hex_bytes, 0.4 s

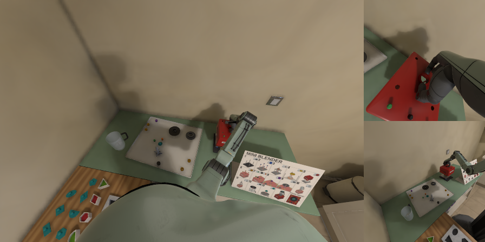R 367 728 557, 2 100 -3, 19 2 98, 19, tips 23 29 129, 23 82 130, 8 54 75, -13 51 67. Base. Head -29 49. Camera 953, 0 76 65, 100 0 0

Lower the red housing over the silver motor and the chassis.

80F819A63800800800F66800800800800800800800800800800800800800800800800800
